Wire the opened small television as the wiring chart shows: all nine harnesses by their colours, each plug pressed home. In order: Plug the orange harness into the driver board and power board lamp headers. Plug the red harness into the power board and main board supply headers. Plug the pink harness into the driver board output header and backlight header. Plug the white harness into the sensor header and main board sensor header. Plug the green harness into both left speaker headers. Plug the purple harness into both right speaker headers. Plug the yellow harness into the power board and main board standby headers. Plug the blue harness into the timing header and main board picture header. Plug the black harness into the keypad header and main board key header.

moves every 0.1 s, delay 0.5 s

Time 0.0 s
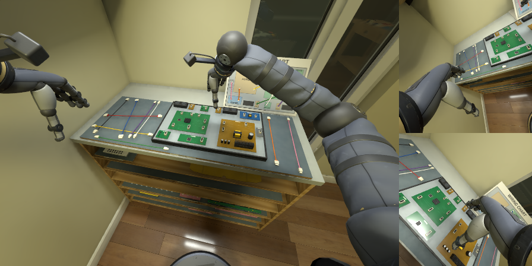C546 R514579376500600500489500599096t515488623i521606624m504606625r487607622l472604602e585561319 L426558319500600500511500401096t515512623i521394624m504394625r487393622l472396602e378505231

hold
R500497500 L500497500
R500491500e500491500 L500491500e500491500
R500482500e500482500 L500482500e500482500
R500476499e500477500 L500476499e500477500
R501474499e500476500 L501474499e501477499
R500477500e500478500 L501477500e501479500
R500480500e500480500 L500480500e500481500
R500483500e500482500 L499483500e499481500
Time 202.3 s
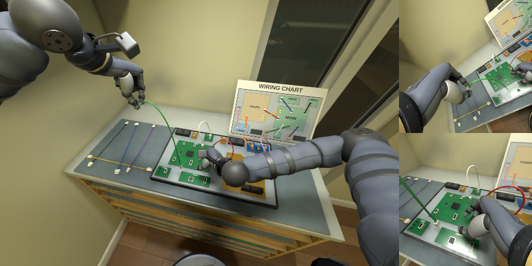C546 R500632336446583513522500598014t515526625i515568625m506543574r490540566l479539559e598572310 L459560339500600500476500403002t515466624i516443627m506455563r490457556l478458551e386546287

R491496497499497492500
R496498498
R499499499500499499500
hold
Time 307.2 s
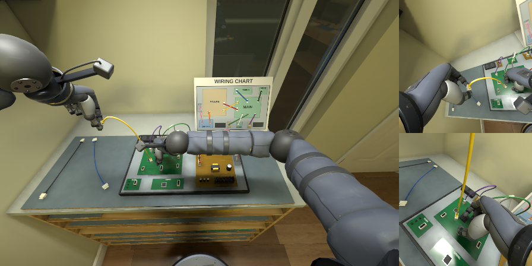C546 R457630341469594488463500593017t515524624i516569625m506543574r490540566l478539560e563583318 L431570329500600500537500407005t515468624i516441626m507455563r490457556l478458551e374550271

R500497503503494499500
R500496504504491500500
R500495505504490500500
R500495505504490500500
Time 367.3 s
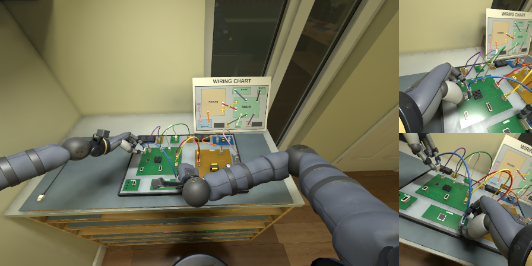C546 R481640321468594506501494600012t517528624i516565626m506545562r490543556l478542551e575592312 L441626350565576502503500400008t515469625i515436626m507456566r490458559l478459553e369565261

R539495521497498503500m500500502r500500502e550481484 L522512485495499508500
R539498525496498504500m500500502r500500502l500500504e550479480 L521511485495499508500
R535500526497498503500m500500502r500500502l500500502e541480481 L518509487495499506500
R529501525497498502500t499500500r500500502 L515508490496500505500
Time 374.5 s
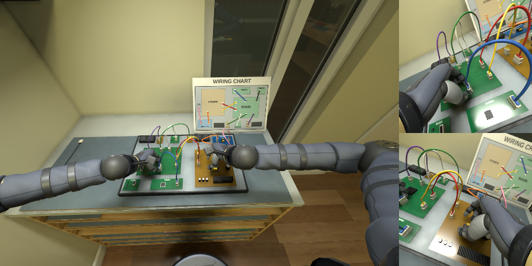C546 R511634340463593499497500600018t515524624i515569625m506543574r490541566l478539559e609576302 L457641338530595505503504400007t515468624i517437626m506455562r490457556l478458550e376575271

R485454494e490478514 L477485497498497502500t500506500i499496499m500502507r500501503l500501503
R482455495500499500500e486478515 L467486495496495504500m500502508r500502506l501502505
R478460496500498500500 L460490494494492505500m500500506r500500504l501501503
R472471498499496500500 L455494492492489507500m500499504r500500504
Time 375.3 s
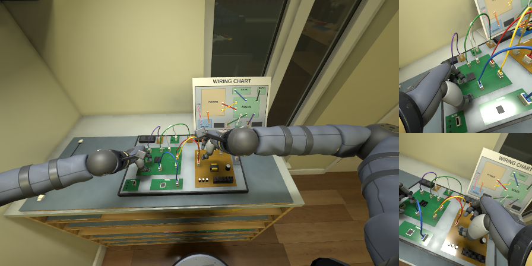C546 R503610337463593499496500600017t515524624i515569625m506543574r490541566l479539560e602564310 L445634336525597502510500400019t515477624i515429625m506457571r490459561l478460555e370567263

R456500503500490501500e466500512 L453500491491488509500t500496499i500505499m499500500r500500499l501500500
R460503503500490501500e469499510 L457502491491488508500t499503501i499499501m500500502r500500501l500500501
R466506504500490501500 L460504491491487508500t500503501
R472511504500491501500 L463506491490487509500e501499503
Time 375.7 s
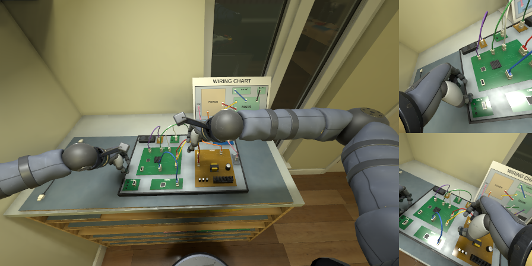C546 R487602337462592494485501599017t515524624i515569625m506543574r490541566l479539560e588562317 L423632332514599493528489405015t515474624i515431625m506457574r490460566l478461559e367561256

R477513504500491501500 L465506492491487509500t500501500
R481516504500491501500 L466508491491487508500
R482517504500492501500 L465508490491487508500
R481517504500492501500 L465507491491487509500
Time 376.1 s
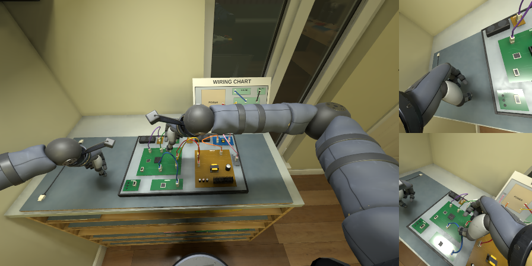C546 R469602338463592488470501595017t515524624i515569625m506543574r490541566l479539560e574561322 L403632327505598481548481414012t515472624i515433625m506457574r490460565l479461559e366560252

R480517503501491501500 L465508491491487509500
R481516503500492501500 L465508492491488509500
R482516504500492501500 L467507492491488509500
R482517504500492500500 L470507493491488509500e506502516
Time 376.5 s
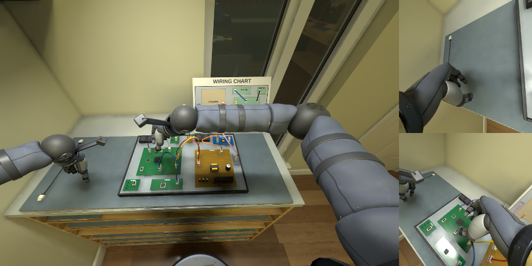C546 R459609340465592482457501590017t515524624i515569625m506543574r490541566l479539560e567566323 L387636323498595468566477429015t515474625i515432626m506457574r490459566l479461559e366560253

R482517503500492500500 L472507494491487509500
R483514503500492501500 L475506496491488509500
R486512503500494501500 L479507496490488508500
R490508502500496501500 L480506497490488509500
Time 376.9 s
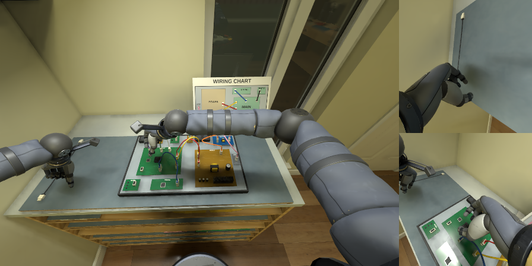C546 R450617341466591477445500583017t515524624i515569625m506543574r490541566l479539560e560569323 L369639318493588453583478448015t515474625i515432626m506457574r490459566l479461559e367562257

R494505501501497500500 L479506497490488509500
R498502501 L479507497490488509500
R500500500500500500500 L480506497491489509500
R500500500 L482505497492490508500
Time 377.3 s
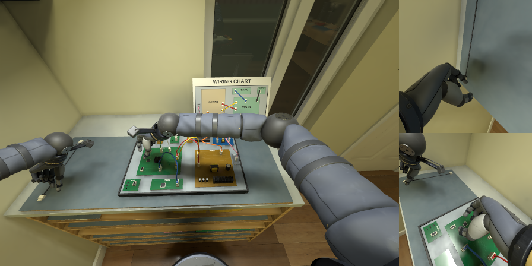C546 R443623342469591473436501577017t515524624i515569625m506543574r490541566l479539560e553573322 L359642316493580441592483465015t515474625i515432626m506457574r490459566l479461559e371564265

L484505497493491506500
L489504497495494505500
L494502498497496503500
L497500499
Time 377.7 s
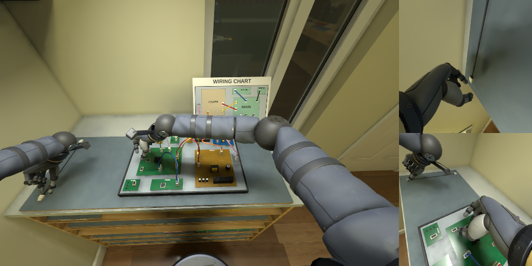C546 R441625343470591473434500575017t515524624i515569625m506543574r490541566l479539560e550573322 L350644314496570428599491486015t515474625i515432626m506457574r490459566l479461559e378570275

L499500500499500501500
hold
hold
hold
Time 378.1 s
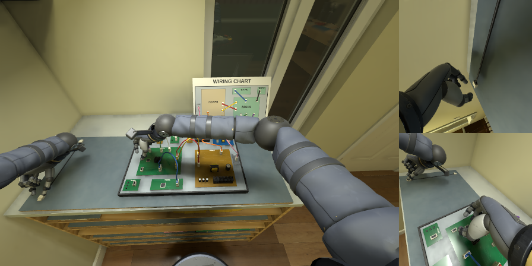C546 R441625343470591473434500575017t515524624i515569625m506543574r490541566l479539560e550573321 L344646312499562422600499498015t515474625i515432626m506457574r490459566l479461559e384575281

hold
hold
R501499500
L499500500
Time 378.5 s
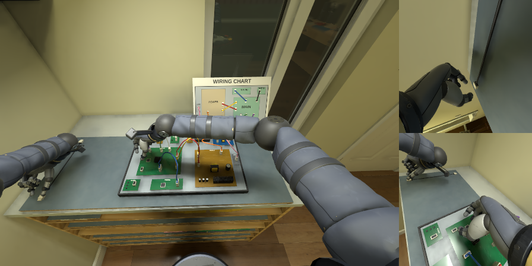C546 R440625343470591473434500575017t515524624i515569625m506543574r490541566l479539560e550573321 L344646312499561421600500499015t515474625i515432626m506457574r490459566l479461559e385575282

hold
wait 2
L501506501500503500500
L502512502501505500500
L501514501500504500500
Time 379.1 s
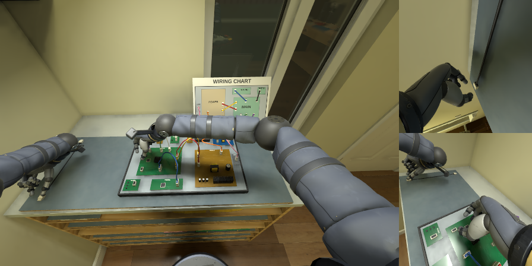C546 R441625343470591473434500575017t515524624i515569625m506543574r490541566l479539560e551573321 L343646312499561421600500499015t515474625i515432626m506457574r490459566l479461559e385575282

L500513500500502500500t500495500i500506500
L500508500t500494500i500507500
L500504500i501507500
Lt500495500i501509499
Lt500495500i501510499
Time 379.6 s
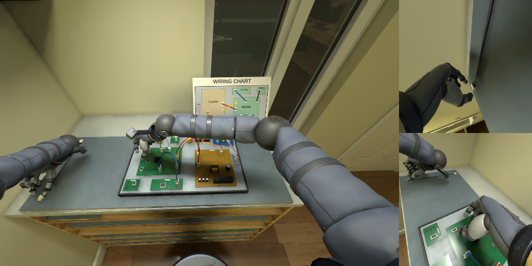C546 R441625343470591473434500575017t515524624i515569625m506543574r490541566l479539560e551573322 L343650313495562421600500494015t515474625i515432626m506457574r490459566l479461559e386577282

Lt501495500i502511499
Lt501499499
Lt501492497i502514495m500500499l500500499
L502503499t502485495i504520493m500500497r500500497l500500497
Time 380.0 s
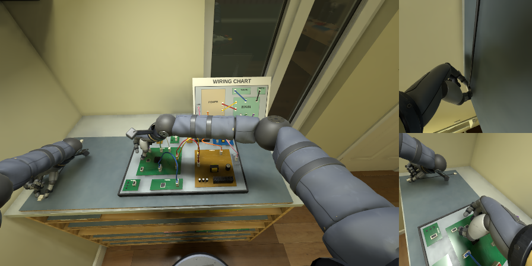C546 R441625343469591473434500575017t515524624i515569625m506543574r490541566l479539560e550573322 L343651313494562422600501493007t515468625i515436627m506457575r490459566l479461559e386579283

L502501501t502481493i505525490l501500497
L502499503501501498500m500500497r500500497
L502496508504502497500i501525490m500500497r500500497l501499498
L502495515505504496500m500500497l500500498e494487499
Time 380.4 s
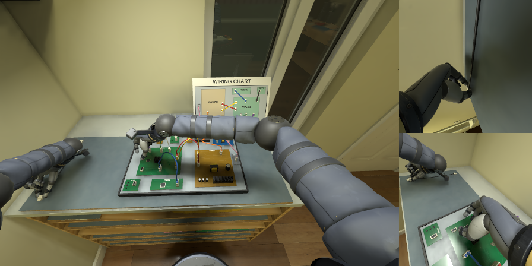C546 R441625343469591473434500575017t515524624i515569625m506543574r490541566l479539560e550573322 L343651313494562421600501493005t515467625i515438628m506457575r490459566l479461559e386579283

L499488518505505496500t507484495i492519492m500500497r500500497l500500498
L497477518505505496500t509486496i491514494m500500497r500500497l500500498
L497469518507505495500t510492499i492510496m500500497l500499498
L497464519509506495500t509492498i497511496m500500497r500499498l500499498
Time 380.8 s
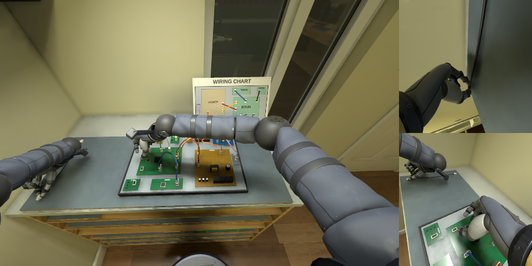C545 R440624344469591473434500575017t515524624i515569625m506543574r490541566l479539560e550574323 L342649313494562422600502493000t512463623i527441627m506456571r490460562l479461556e384577283

R500499498 L495461523509507496500t505491497m500500497
L494459528509507496500t501489497m500499498r499499499l500499499
L496457531509507495500t498488497i502512496r499499499
L497454531509507496500e500477502
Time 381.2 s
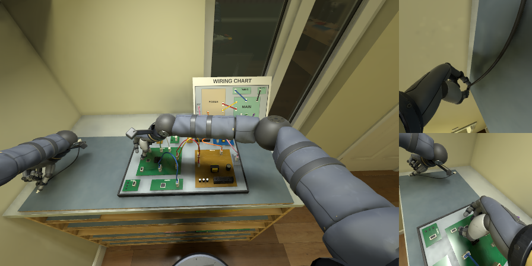C546 R441625343470591473434500575017t515524624i515569625m506543574r490541566l479539560e551573321 L342642320492568427599496486001t509465624i519441627m506456567r490460559l479460553e382569280

Re500496501 L498452531508507497500e505477507
R501499500 L499452531508507497500e508479511
L500454532507506497500
L500455531506505498500t502489497r500499499
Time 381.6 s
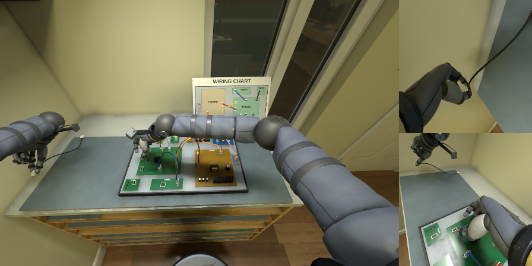C546 R441625343470591473434500575017t515524624i515569625m506543574r490541566l479539560e551573322 L340625332490578438597492475004t513468625i516441626m507456564r490459557l478459552e379560279

L502456530505505499500t501488496i502513496
L504457527505505499500t502489497i502512497
L509461521506505498500t502488497i502513496
L513465514506505498500t503489497i502512496
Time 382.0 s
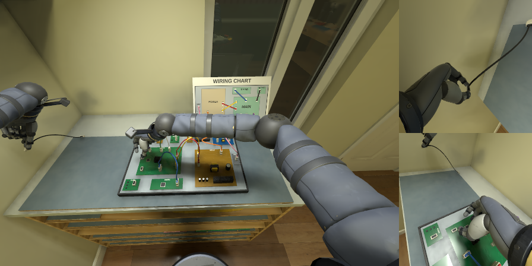C546 R441624343470591473434500575017t515524624i515569625m506543574r490541566l479539560e550572322 L339605346489586449593491464004t510468625i516441626m507455563r490458557l478459551e383550284

L516471506505505498500
L520476500505505497500
L525481494505505496500t503488497e478489475
L530485487505505496500e475491471
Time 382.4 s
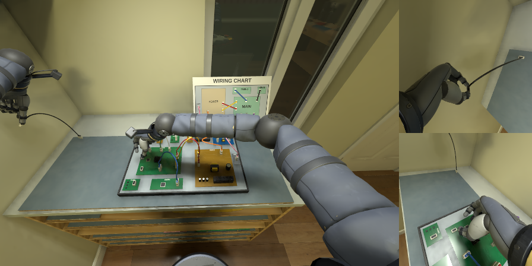C546 R441624343470591473434500575017t515524624i515569625m506543574r490541566l479539560e550572322 L341584359488590458589491456004t509467624i516442627m507455563r490457556l478459551e392543291

L536490479505505496500t503486496i502513495e473496467
L540495473505505495500t503484495i502515494m500500499
L542498469505505494500t503482494i502517493
L544500466504505493500t504480494i502518493
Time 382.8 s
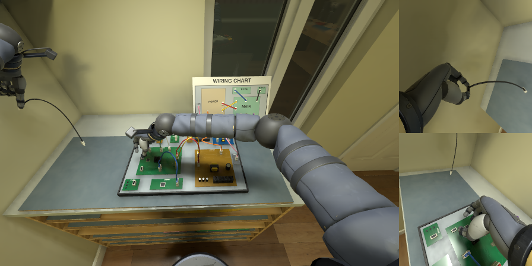C546 R441624343470591473434500575017t515524624i515569625m506543574r490541566l479539560e551572322 L348574361489593465586492449004t509468624i517442626m507455563r490457556l478459551e386538285

L545500465504505494500t505479493i503520492
L545501466504505494500
L545501466505505494500
L544502465505505494500t509482494i498515493e491503477
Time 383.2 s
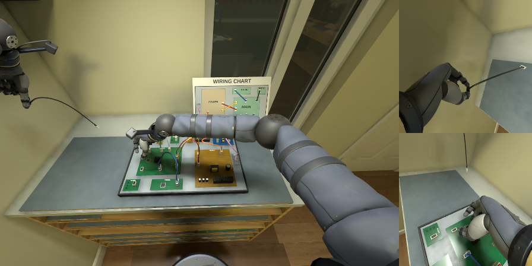C546 R441625343470591473434500575017t515524624i515569625m506543574r490541566l479539560e550572322 L364571352492596474581491442003t507467624i517443626m507455563r490457556l478459551e375539270

L542503465505505495500e493501479
L539504465505504497500t511484496i499516493
R500497500499500501500 L535504468505504498500i502520492
R501495500498500503500 L531504471504503498500
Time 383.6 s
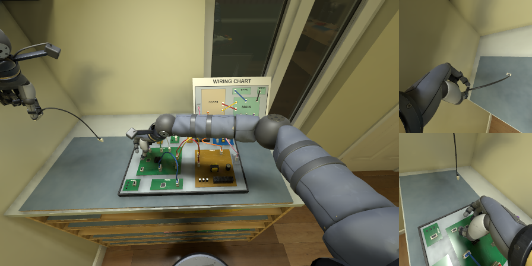C546 R441625343470591473434500575017t515524624i515569625m506543574r490541566l479539560e551572322 L384571338497598482575490435000t503464622i521445626m507455563r490457556l478459551e368542258

R501491500496500505500 L526504475503502499500
R501486500494500507500 L521504478503502499500
R502483501493500508500 L516504482503502500500
R502485500494499507500 L512504486503501501500t509484496i503516494
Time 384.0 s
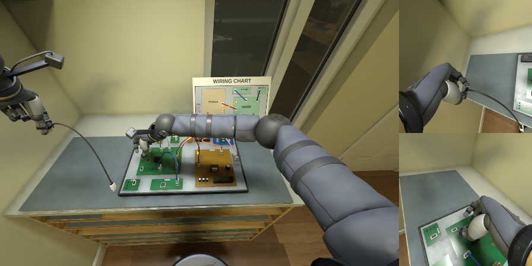C546 R441624343469591472434500575017t515524624i515569625m506543574r490541566l479539560e551572322 L403572322501600492569494428001t502465623i516443626m507455562r490457556l478459551e366543250

R501489500495500505500 L507503490t509489498i502511496m500499500r500499499l500499499
R500493500497500504500 L503502494501500501500t509491498i501509497
R500497500498500502500 L501501497t509490498
hold
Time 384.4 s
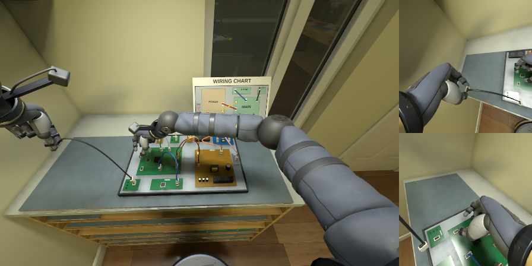C546 R441619343462586467434500575017t515524624i515569625m506543574r490541566l479539560e554573322 L412574313502600498567497426001t502466623i516444626m507455562r490457556l478459551e365543247

R500500500
hold
hold
hold
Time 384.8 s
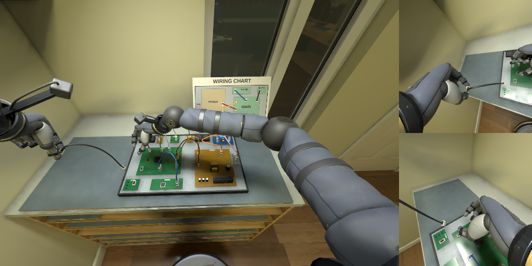C546 R441615343456581461433499575017t515524624i515569625m506543574r490541566l479539560e556574321 L414575309500600501566501425004t506468624i516443626m507455562r490457555l478458550e365544247

hold
hold
hold
hold
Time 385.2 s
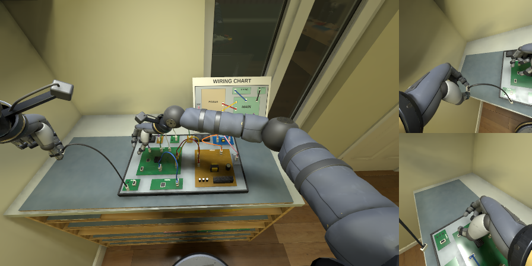C546 R441615343456581461434500575017t515524624i515569625m506543574r490541566l479539560e556574321 L414575309500600500566500425004t508468624i516442626m507455562r490457555l478458550e365544247

hold
hold
hold
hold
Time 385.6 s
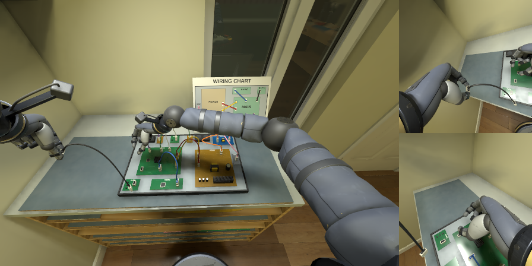C546 R441615343456581461434500575017t515524624i515569625m506543574r490541566l479539560e556574321 L414575309500600500566500425004t508468624i516442626m507455562r490457555l478458550e365544247

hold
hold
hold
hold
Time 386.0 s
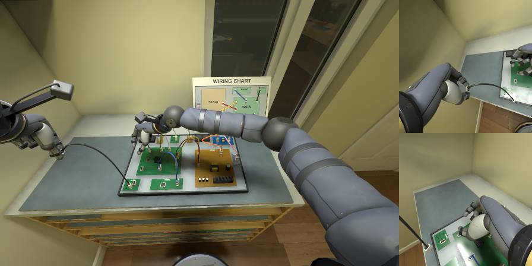C546 R441615343456581461434500575017t515524624i515569625m506543574r490541566l479539560e556574321 L414575309500600500566500425004t508468624i516442626m507455562r490457555l478458550e365544247

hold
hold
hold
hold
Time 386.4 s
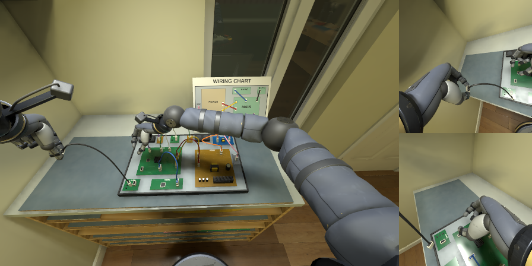C546 R441615343456581461434500575017t515524624i515569625m506543574r490541566l479539560e556574321 L414575309500600500566500425004t508468624i516442626m507455562r490457555l478458550e365544247

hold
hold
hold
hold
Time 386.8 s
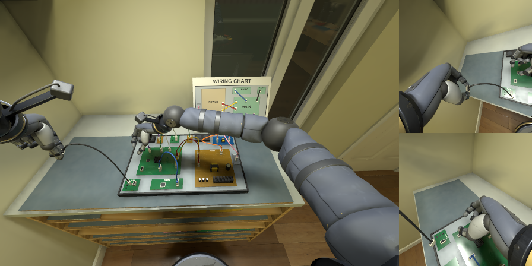C546 R441615343456581461434500575017t515524624i515569625m506543574r490541566l479539560e556574321 L414575309500600500566500425004t508468624i516442626m507455562r490457555l478458550e365544247

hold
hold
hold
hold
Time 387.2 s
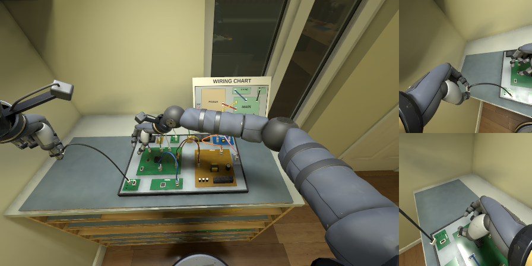C546 R441615343456581461434500575017t515524624i515569625m506543574r490541566l479539560e556574321 L414575309500600500566500425004t508468624i516442626m507455562r490457555l478458550e365544247

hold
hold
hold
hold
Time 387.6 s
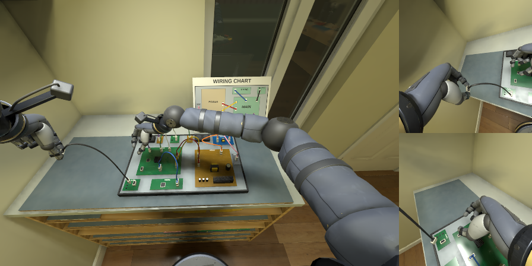C546 R441615343456581461434500575017t515524624i515569625m506543574r490541566l479539560e556574321 L414575309500600500566500425004t508468624i516442626m507455562r490457555l478458550e365544247

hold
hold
R500502495502499498500
R499506488503499496500
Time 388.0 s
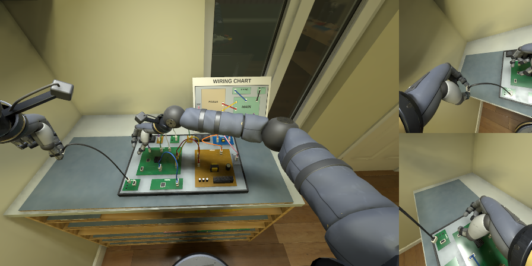C546 R441615343456581461434500575017t515524624i515569625m506543574r490541566l479539560e556574321 L414575309500600500566500425004t508468624i516442626m507455562r490457555l478458550e365544247

R498512478506498493500
R497516470508497490500
R497518467509496488500
R497517469509496488500e484491501
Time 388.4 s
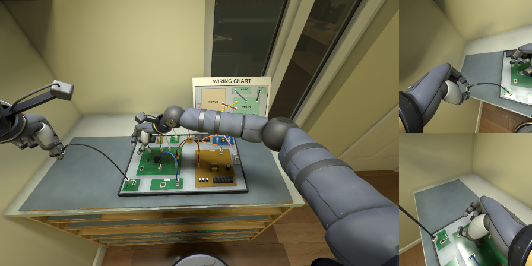C546 R441615343456581461434500575017t515524624i515569625m506543574r490541566l479539560e556574322 L414575309500600500566500425004t508468624i516442626m507455562r490457555l478458550e365544247

R498513476507497491500
R499508485504499494500
R500504493 L501500500
hold
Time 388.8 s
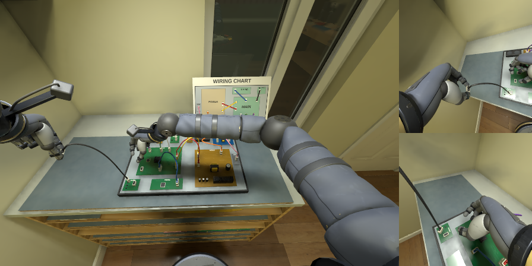C546 R440622331470590469430502572017t515524624i515569625m506543574r490541566l479539560e552573322 L414575309500600500566500425004t508468624i516442626m507455562r490457555l478458550e365544247

hold
hold
R493503498501500502500
R487506495501501504500
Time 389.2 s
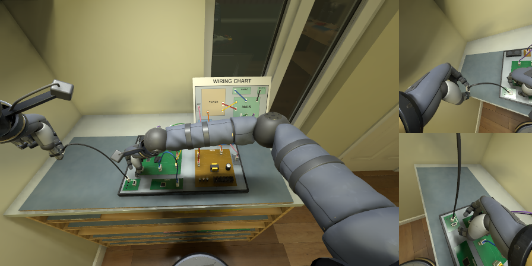C546 R440626324480595475429503570017t515524624i515569625m506543574r490541566l479539560e548571322 L414575309500600500566500425004t508468624i516442626m507455562r490457555l478458550e365544247

R486508492
R489508491500501501500t500503500i500497500
R494505493t500504500i500496500
R498502496
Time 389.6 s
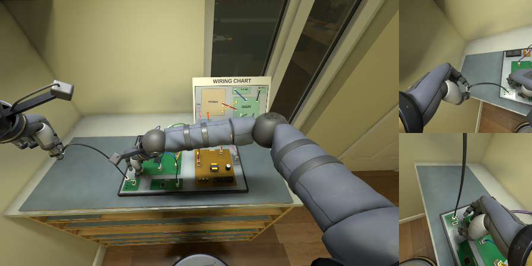C546 R439627323479595476429502570017t515524624i515569625m506543574r490541566l479539560e547572322 L414575309500600500566500425004t508468624i516442626m507455562r490457555l478458550e365544247

Rt500504500i500496500
R500500500i500496500
Rt500503500i500496500
Rt500503500i500496500
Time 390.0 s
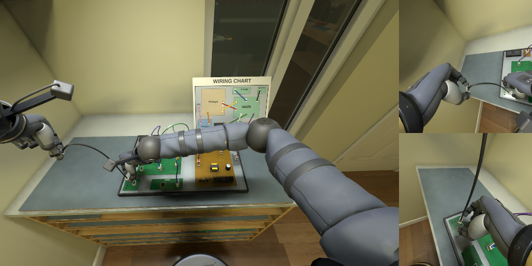C546 R434630320476594476430501571015t515526624i515567625m506543574r490541566l479539560e543575320 L414575309500600500566500425004t508468624i516442626m507455562r490457555l478458550e365544247

Rt500503500i500496500
Rt500499500i500499500
Rt501504499i501496499m500500499l500500499
Rt501509498i502492497m500500497r500500497l500500497
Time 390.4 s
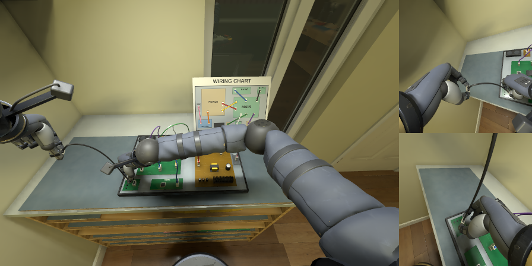C546 R434630320476594476430500571008t515530624i516563625m506543574r490541566l479539560e543575320 L414575309500600500566500425004t508468624i516442626m507455562r490457555l478458550e365544247

Rt501511497i502490497
Rm500500497r500500497l500500497
Rt501511497i501490497m500500497r500500497l500500498 Lt504490498r500500501l501501501
Ri501489496m500500497l501501498 Li502509497m500501501
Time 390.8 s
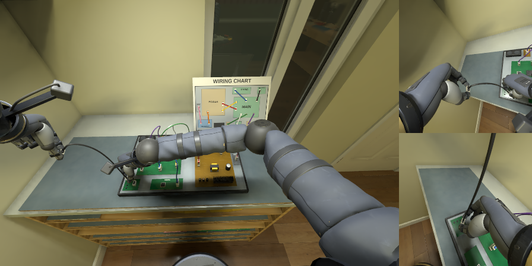C546 R434630320476594476430500571007t515530624i515561626m506543574r490541566l479539560e543575320 L414575309500600500566500425004t508468624i516442626m507455562r490457555l478458550e365544247

R500498500m500500497r500500497l501501498 Lt504490498m500501502r500501501
R500497500 Lt504490498i501508497r500501501l500500501
R500497499m500500497r500501497l500500498 Lt504491498m500500502r500501501
R500497499 Lr500500501l500501501
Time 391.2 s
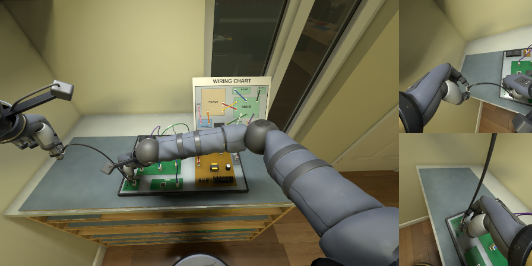C546 R434630320476594476430500571004t515532624i516560625m507544570r490540562l479539556e543575320 L414575309500600500566500425004t508468624i516442626m507455562r490457555l478458550e365544247

Rm500500497r499501498l500500498 Li501508498r500500501l501501501
R501499500 Lm500500501r500500501
hold
Rm500501499r500501499l500501499 Lt503492498l500500501
